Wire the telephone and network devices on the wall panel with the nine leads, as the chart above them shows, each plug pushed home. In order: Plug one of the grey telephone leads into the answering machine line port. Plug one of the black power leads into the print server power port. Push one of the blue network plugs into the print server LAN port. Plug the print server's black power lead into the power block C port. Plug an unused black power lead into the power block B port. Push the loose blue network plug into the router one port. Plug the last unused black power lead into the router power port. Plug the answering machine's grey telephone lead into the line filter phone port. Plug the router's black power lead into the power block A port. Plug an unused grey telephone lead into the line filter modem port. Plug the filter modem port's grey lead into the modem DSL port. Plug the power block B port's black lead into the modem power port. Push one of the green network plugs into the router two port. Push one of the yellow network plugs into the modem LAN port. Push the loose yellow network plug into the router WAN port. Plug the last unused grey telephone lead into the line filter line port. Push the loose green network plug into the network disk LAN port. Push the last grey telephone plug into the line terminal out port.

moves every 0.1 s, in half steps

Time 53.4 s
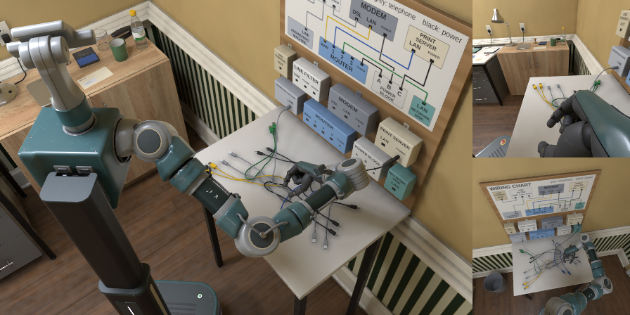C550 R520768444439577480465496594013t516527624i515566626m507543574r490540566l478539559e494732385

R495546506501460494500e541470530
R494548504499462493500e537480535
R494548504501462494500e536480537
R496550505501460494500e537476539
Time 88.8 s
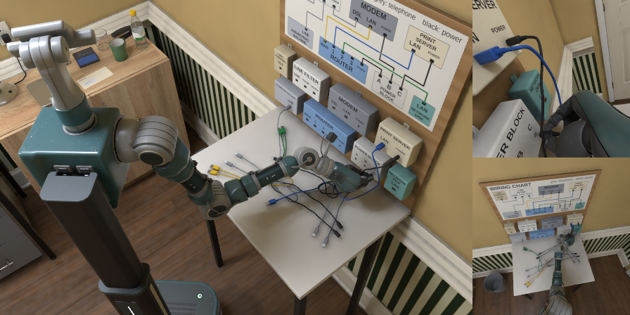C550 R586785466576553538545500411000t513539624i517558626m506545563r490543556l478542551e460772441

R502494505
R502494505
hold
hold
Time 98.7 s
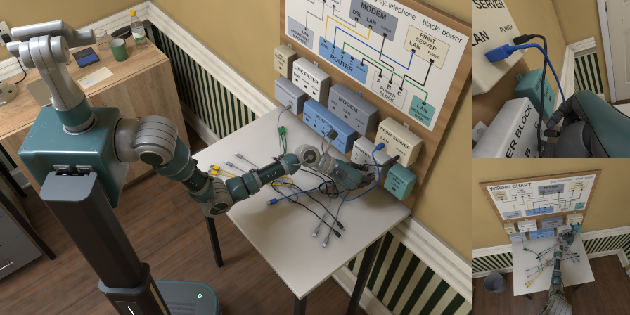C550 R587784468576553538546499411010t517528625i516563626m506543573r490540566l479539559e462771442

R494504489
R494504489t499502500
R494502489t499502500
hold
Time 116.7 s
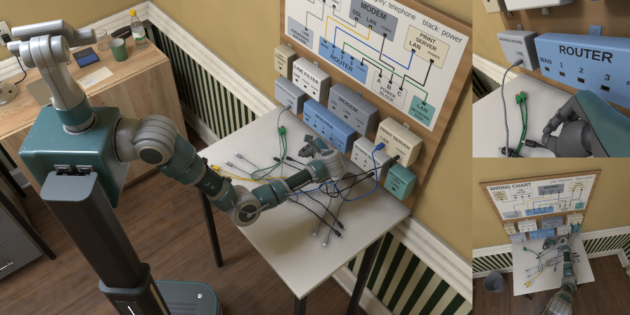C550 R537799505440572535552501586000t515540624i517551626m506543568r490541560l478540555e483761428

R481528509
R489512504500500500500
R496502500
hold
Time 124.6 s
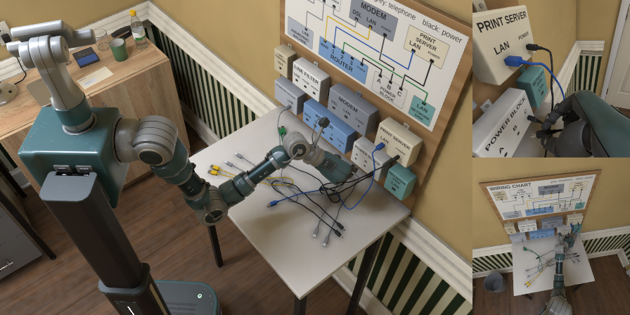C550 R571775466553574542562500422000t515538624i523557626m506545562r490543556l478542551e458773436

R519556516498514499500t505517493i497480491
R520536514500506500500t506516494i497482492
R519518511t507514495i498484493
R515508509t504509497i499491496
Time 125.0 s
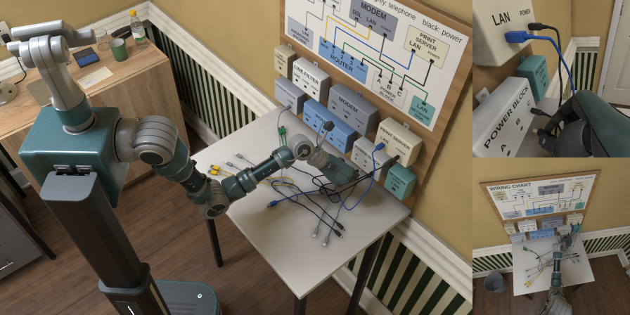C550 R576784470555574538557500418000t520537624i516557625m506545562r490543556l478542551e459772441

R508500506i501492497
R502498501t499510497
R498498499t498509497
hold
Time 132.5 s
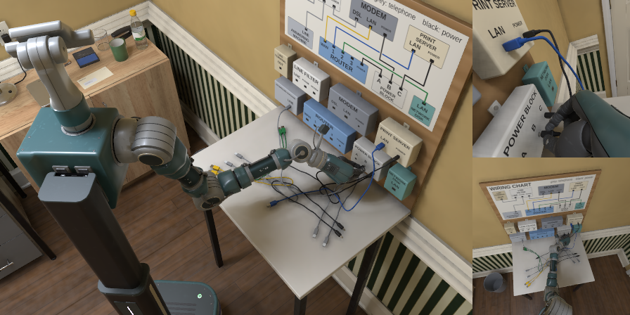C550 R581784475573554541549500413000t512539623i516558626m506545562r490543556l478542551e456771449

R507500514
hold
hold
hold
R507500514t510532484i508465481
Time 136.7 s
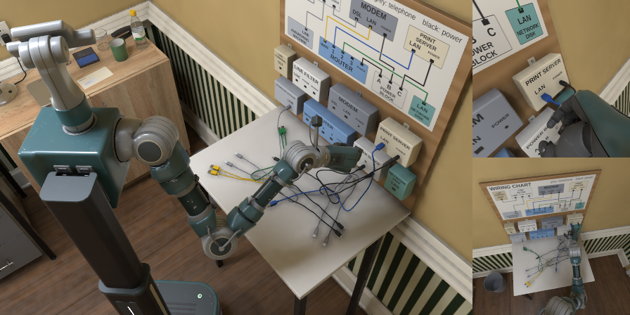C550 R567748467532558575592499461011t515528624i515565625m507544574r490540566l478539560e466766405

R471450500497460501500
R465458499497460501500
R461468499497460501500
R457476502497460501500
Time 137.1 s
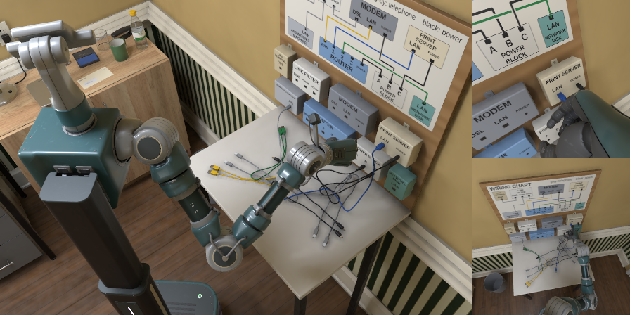C550 R560741467512560579599500485011t515528624i515565625m507544574r490540566l478539560e471757391

R454480503498460499500
R453486502498460499500
R453490500497460501500
R455494501497460501500
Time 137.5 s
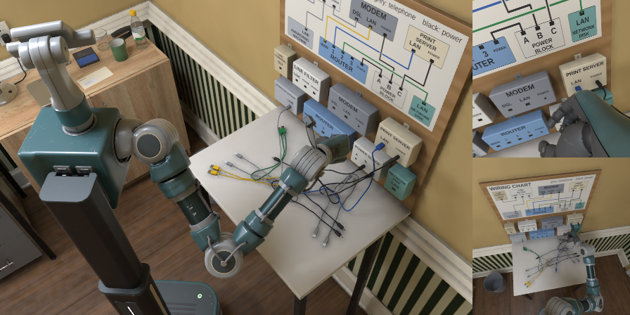C550 R549738466486561578598500518011t515528624i515565625m507544574r490540566l478539560e472752384

R454498503498460499500
R454500505498462499500
R455504506496464498500
R470502503498476499500
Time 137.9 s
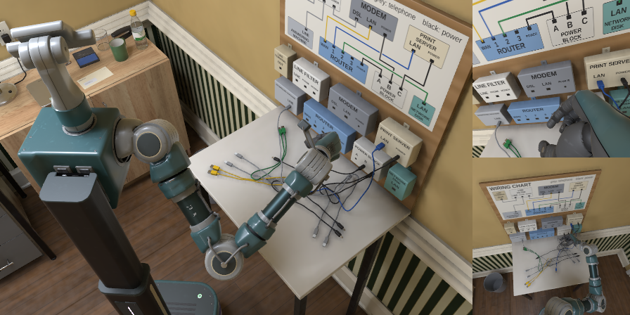C550 R539738467467563570591500542011t515528624i515565625m507544574r490540566l478539560e473749381

hold
hold
R499500502
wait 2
R498500504
R499500506
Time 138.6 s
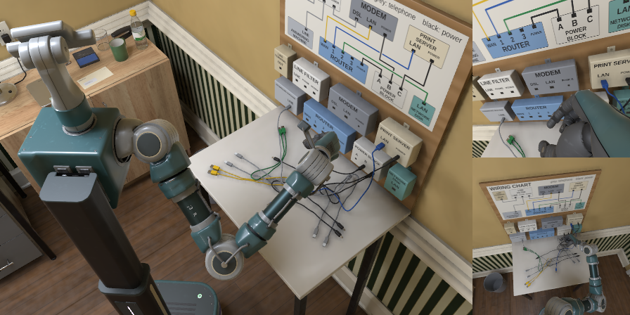C550 R539738467466563570590500544011t515528624i515565625m507544574r490540566l478539560e473749381

hold
hold
hold
R479508501498484499500
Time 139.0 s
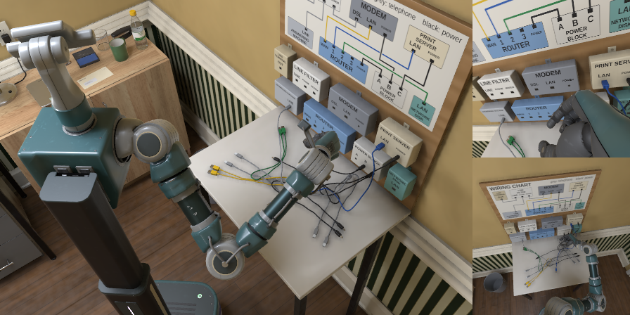C550 R539738467466563570590500544011t515528624i515565625m507544574r490540566l478539560e473749382

R463514504496468498500
R458520505496460498500
R460526505498460499500
R464532505499460497500
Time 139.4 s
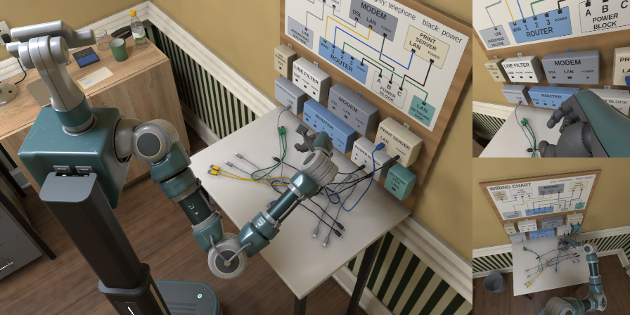C550 R531743467450564558576500565011t515528624i515565625m507544574r490540566l478539560e475748382

R468534507497462496500
R473538505497462496500
R478544505497460496500
R482548505499460497500
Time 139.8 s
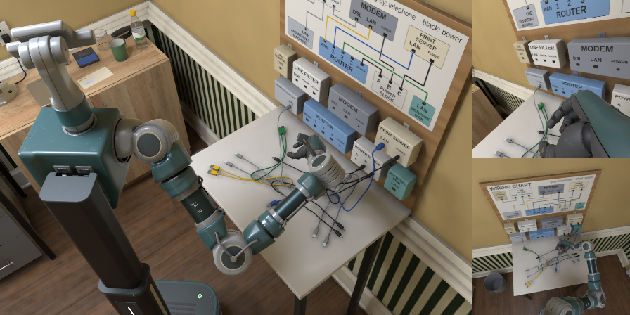C550 R525751467437566541555500584011t515528624i515565625m507544574r490540566l478539560e478748384

R486550507499462497500
R489550508497462496500
R492552507497460496500
R495554506499460497500
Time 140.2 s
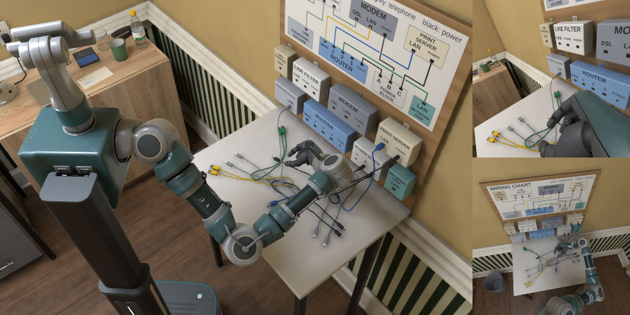C550 R522762468429568521529500596011t515528624i515565625m507544574r490540566l478539560e484747389

R496556505499462497500
R497558505500462496500
R497560505500462496500
R495564506500462496500
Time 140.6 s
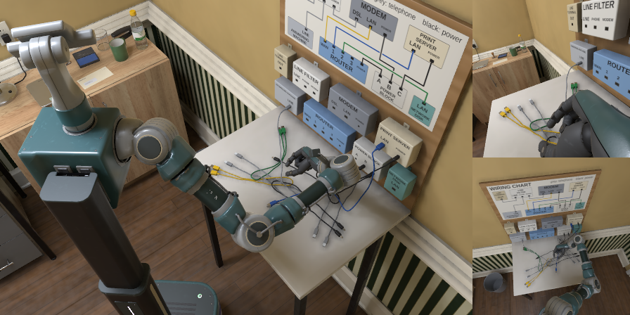C550 R522774468427569501501499600011t515528624i515565625m507544574r490540566l478539560e492745397

R495566506500462496500
R494572504500460496500
R492576503500462496500e536484555
R488576501500466496500e532482548
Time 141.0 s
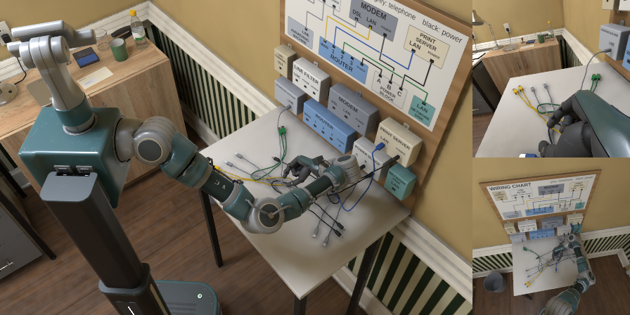C550 R521790468431570481473500596011t515528624i515565625m507544574r490540566l478539560e498743408

R484570497500472496500e519494544
R479556492502482496500
R476540491502490496500
R482520491
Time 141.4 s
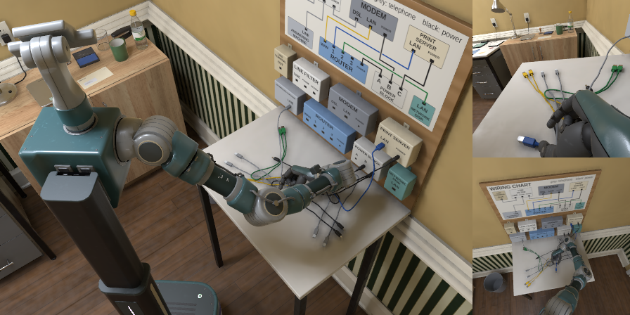C550 R518802466436572472459500591011t515528624i515565625m507544574r490540566l478539560e499744413

hold
hold
hold
hold
hold
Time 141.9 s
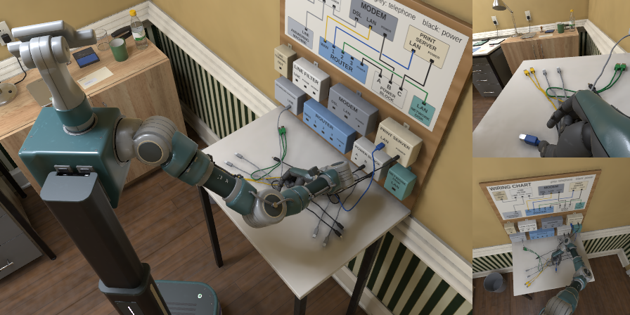C550 R517803466437572471459500591011t515528624i515565625m507544574r490540566l478539560e499744413

R495496497
hold
hold
hold
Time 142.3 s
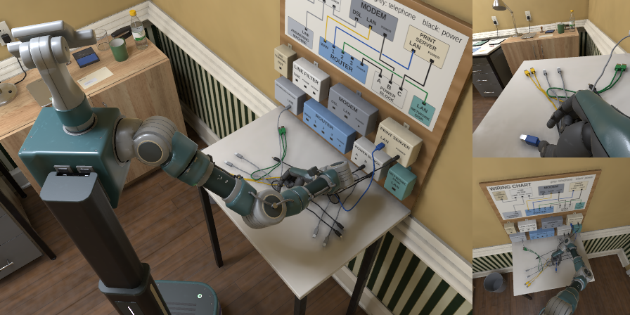C550 R517803466437572471459500591011t515528624i515565625m507544574r490540566l478539560e499744412

R483500490
R470502484
R466512482
R476522486500500500500
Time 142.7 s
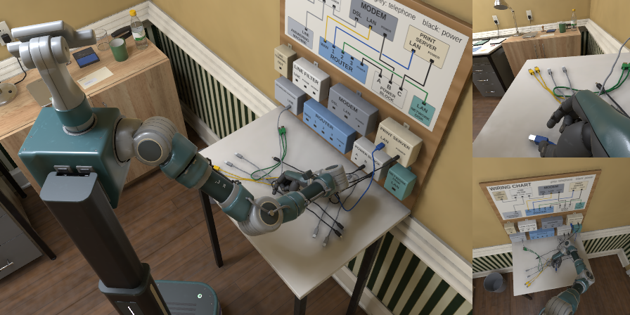C550 R512804463437572471459500591011t515528624i515565625m507544574r490540566l478539560e496746408

R486526493
R494524499
R496518500
R496514498
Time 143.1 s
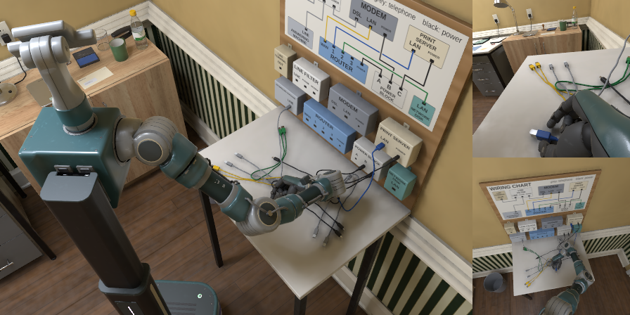C550 R511809462436572471459500591011t515528624i515565625m507544574r490540566l478539560e495747408

R498510499
R498508499
hold
Ri500499500
Rt499506499i500494499m500500499r500500499l501500499
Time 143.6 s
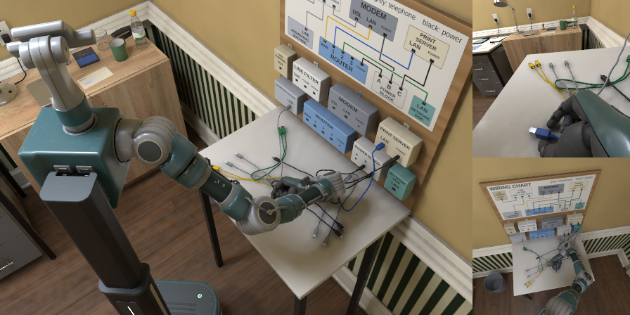C550 R511810462437572471459500591011t516529624i515565625m507544574r490540566l478539560e495748409

Rt500511498i502488497m500500497r500500497l501500497
Rt500514497i502486496
R496500498504500502500t500508498i501492498m500500497r500500497
R496500498507500503500t499504499i500496499m500500497r500500497l501501497
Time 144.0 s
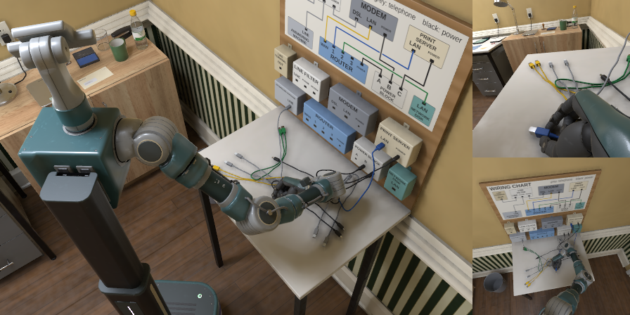C550 R511811462436572472459499591001t517535623i516558624m507544571r490540563l479539557e495748409

Rt500510497i501490497m500500497
Rt500517494i503484494m500500497r500500497
Rm500500497r500501497l500500498
R498502499t500518493i503484493m500500497l500500498
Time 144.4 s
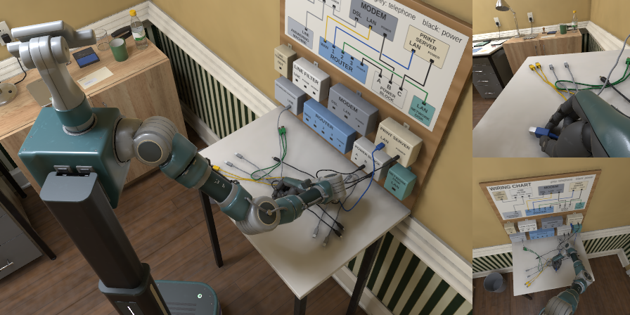C550 R511811462435572473459497591000t517536623i517557624m507544568r490540559l479540554e495748410

R498494499t500518494i502483493m500500497r500501498l500500498
R496484500m500500497r500501498l500501498
R497468501t500514495i502486495
R497456501t500508497i501492497m500501498
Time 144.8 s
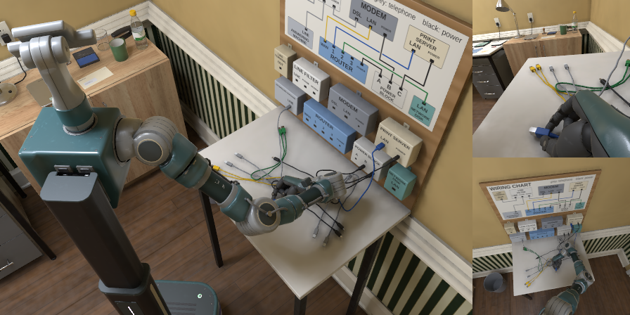C550 R511808462436572473459497591000t516536623i516558624m507544564r490542557l479541552e495748408

R501444507498504499500t500505498i501494498r499501499l500501499
R504440515496508498500
R506444520494518493500t500506498r499501499
R506454520490528489500t500507498
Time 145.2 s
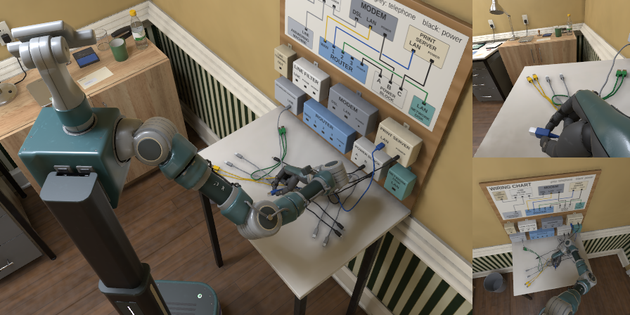C550 R513796465436573476465500593001t516535623i516558625m507545563r490542556l478542551e495745403

R505464518487534490500t500508498i501492498
R505468518485536489500t500507498i501493498r500501500e493488468
R507472519485536491500t501507498e494486471
R505474518485536491500
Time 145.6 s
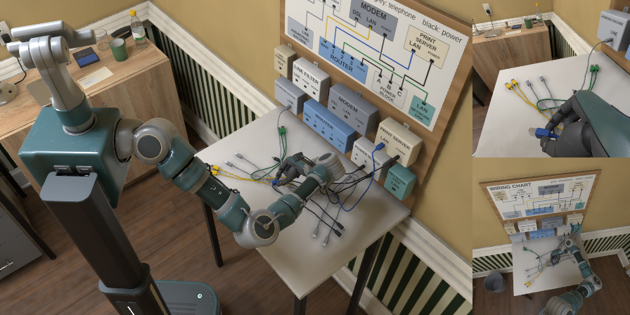C550 R514790469437576484489512599001t516535623i516558625m507545563r490543556l478542551e493742396

R505476518484534492500
R503476517483534494500
R505478518482534496500
R504480515484534497500
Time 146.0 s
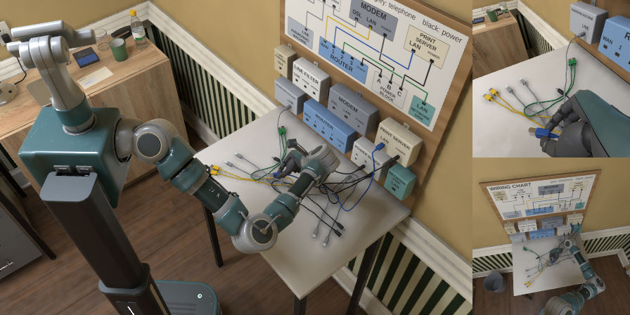C550 R516785473437577490515524596001t516535623i516558625m507545563r490543556l478542551e492740391

R504480515484534497500
R504482515481536498500
R505482518482536500500
R505484518481534502500
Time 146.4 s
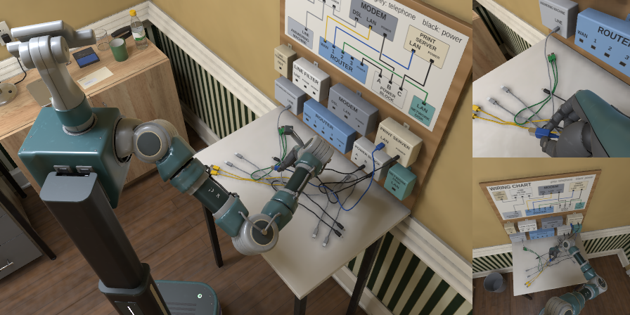C550 R517781477436577497538535585001t516535623i516558625m507545563r490543556l478542551e493738390

R505484518482534505500
R506484516482534505500
R506486516482534505500
R505486518483534508500
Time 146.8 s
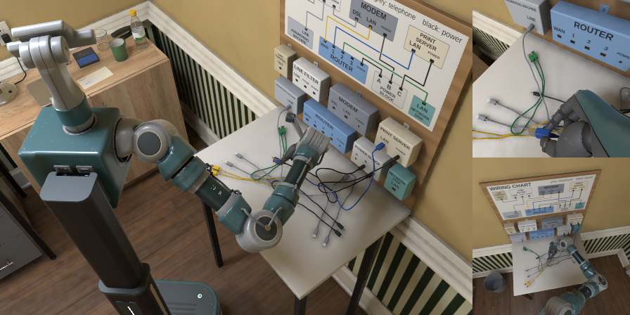C550 R519778480434575503556547568001t516535623i516558625m507545563r490543556l478542551e495736391

R505488518484534510500
R506488516484534510500
R506490516486534511500
R506490516489532510500
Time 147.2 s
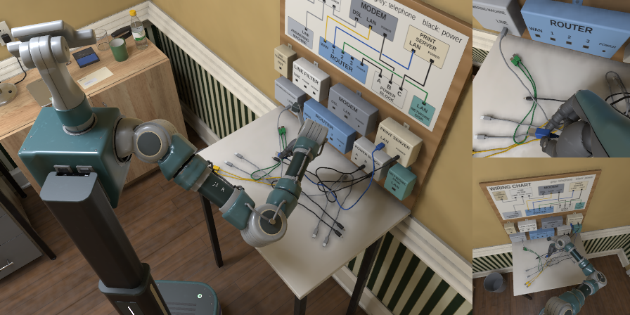C550 R520776484430571512566558547001t516535623i516558625m507545563r490543556l478542551e498734393

R502494510492522507500
hold
hold
hold
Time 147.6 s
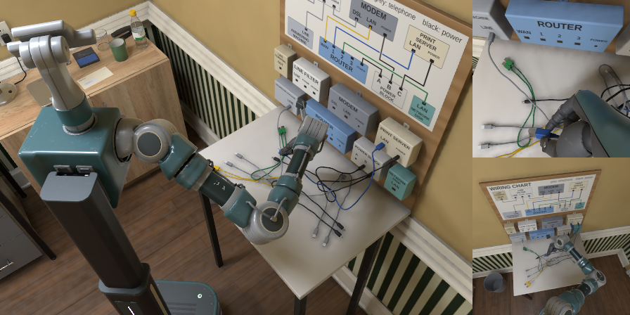C550 R521775486429569516569562538001t516535623i516558625m507545563r490543556l478542551e499734395

R501496507496514505500
R505494513490528511500e514490513
R505492518489534515500
R506494516490534517500
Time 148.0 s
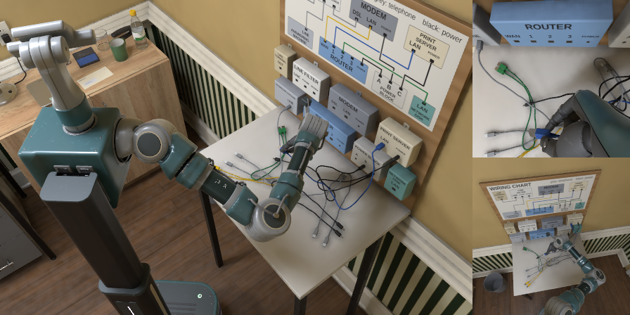C550 R522774488428565524569568524001t516535623i516558625m507545563r490543556l478542551e501732396

R505494518492534516500
R506496516494534517500
R506496516496534518500t502507498
R504498515496534518500
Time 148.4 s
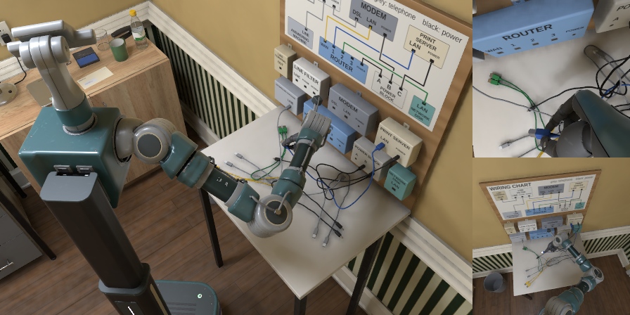C550 R524773493428557539563577504001t516535623i516558625m507545563r490543556l478542551e502733399

R503498517499534517500
R503500517499536517500
R505500518500536518500
R505500518502534519500t500507498
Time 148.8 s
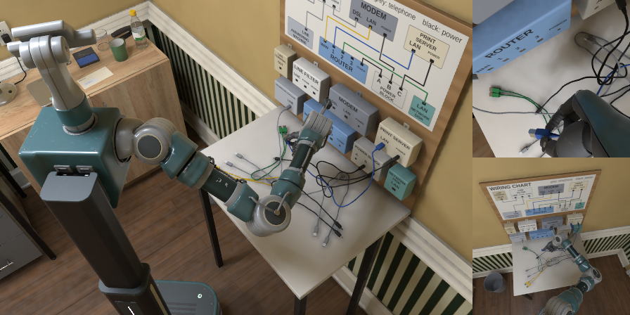C550 R525773497433549556552585488001t516535623i516558625m507545563r490543556l478542551e501736401

R505502518505534518500
R503502517505534518500e490516502
R503504517506534516500
R505502518508534517500
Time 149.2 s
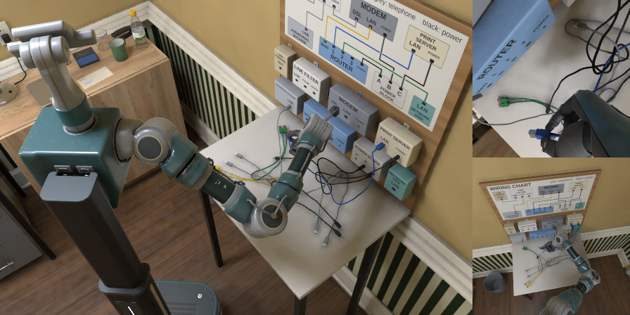C550 R527773501442540571539590481001t515535623i516558625m507545563r490543556l478542551e499740402

R504504520510536516500
R504506520510536516500
R504508520511534514500
R506508520512534512500
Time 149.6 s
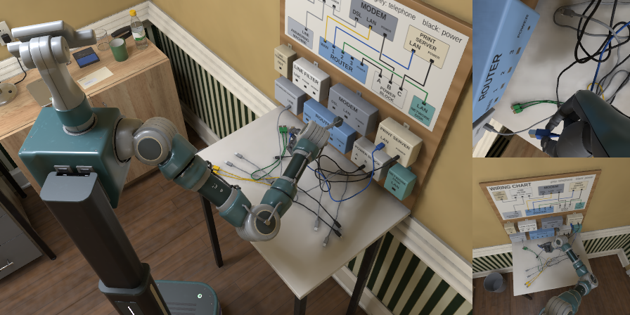C550 R529774506458529586522595479001t515535623i516558625m507545563r490543556l478542551e494746402

R507510519512536512500
R507512519515536511500
R507518519515534509500
R508522517515534509500
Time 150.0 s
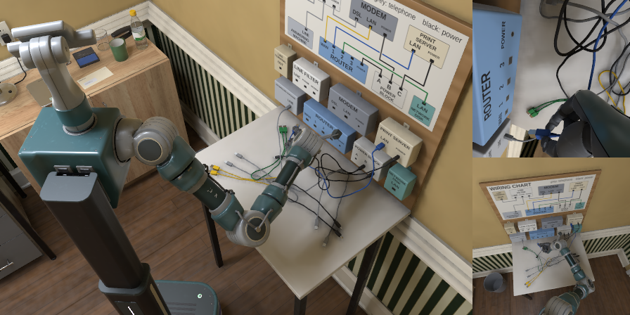C550 R532777511482516597508599485001t515535623i516558625m507545563r490543556l478542551e486753403

R510526516516536508500
R511528514516534508500t501509498i501491497
R511528514515530505500
R514526513514526504500t501507498i501492497
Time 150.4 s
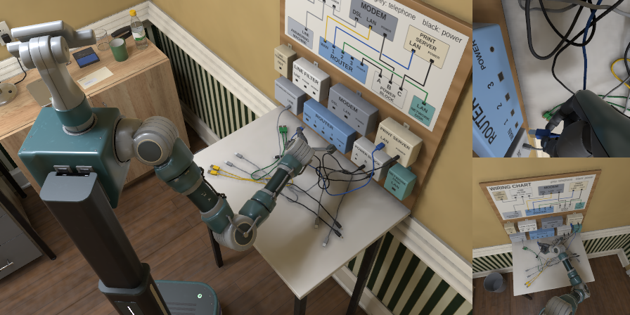C550 R535782514505504600501600496001t514536624i516558625m507545563r490543556l478542551e477761406

R519522516508518502500t502509497i502491497
R525516518504510500500t501508498i501492498
R525510518
R518504513
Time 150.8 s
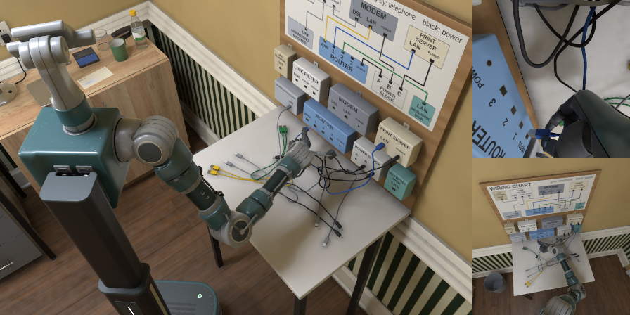C550 R541786518513500599500600500001t514536624i516559625m507545563r490543556l478542551e476763411

R508498506i502490497
Rt502509498
hold
hold
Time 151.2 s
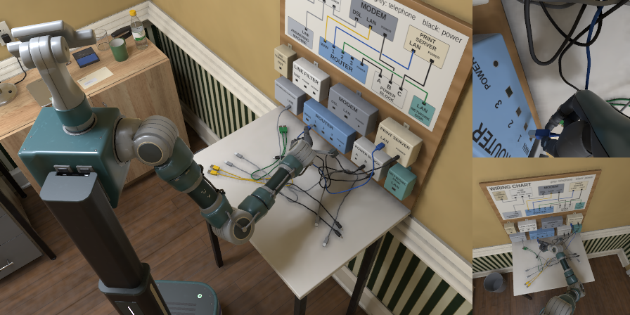C550 R542786519513500599500600500001t514536624i516558625m507545563r490543556l478542551e477763412

hold
R497500501
hold
hold
R498498499
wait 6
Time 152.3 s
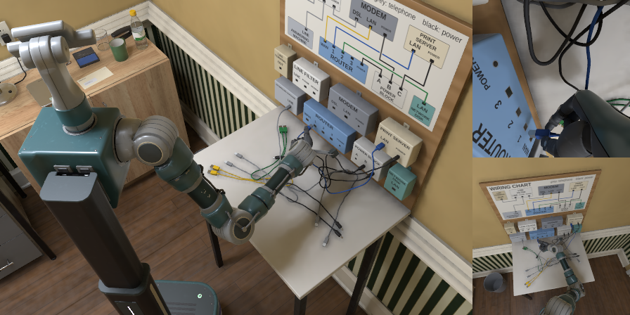C550 R542786519513500599500600500001t514536624i516558626m507545563r490543556l478542551e477763413

R498498499497502512500
R498498499492504521500e523486507
R500498500491504524500
R503498499491504524500
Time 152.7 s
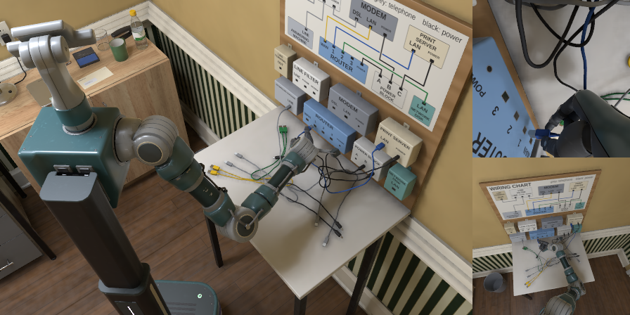C550 R543786519515506599488599496001t514536624i516558626m507545563r490543556l478542551e480761413

R504498502495502515500
R506498505
R506500507
R506498505500500500500
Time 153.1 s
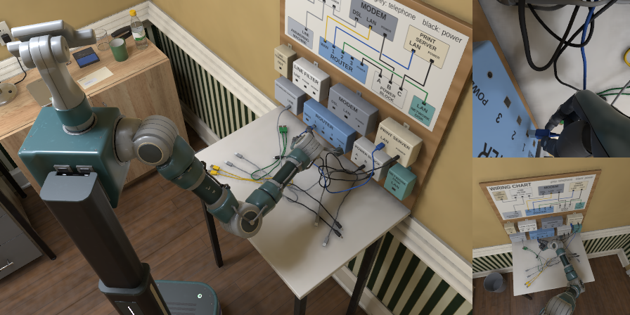C550 R544786520515509598482598494001t514536624i516558626m507545563r490543556l478542551e483760416

R505496504
R503496504
hold
R502498501t502510497i501488496
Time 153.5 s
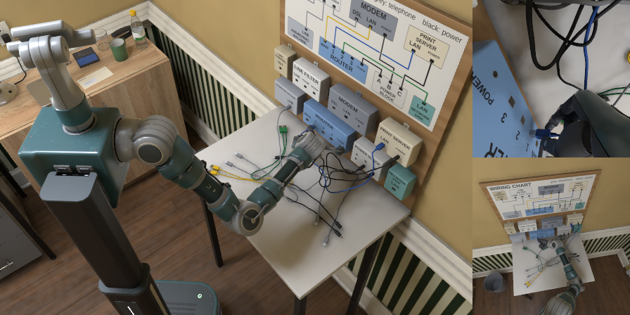C550 R545786520515510598481598493000t514536624i516558626m507545563r490543556l478542551e484759417

Rt502513496i502486495
Rt502515495i502484494
Rt503517494i503482493
R497498501500504500500t504520492i504479491
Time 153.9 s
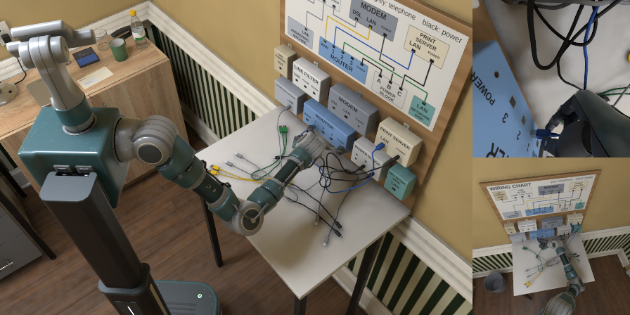C550 R545786520515509598481598493000t513537624i516558625m507545563r490543556l478542551e484759417

R495498502496516498500i504478491
R494498504495524497500t504520492
R494496504495528497500
R494496504496524498500e473520514
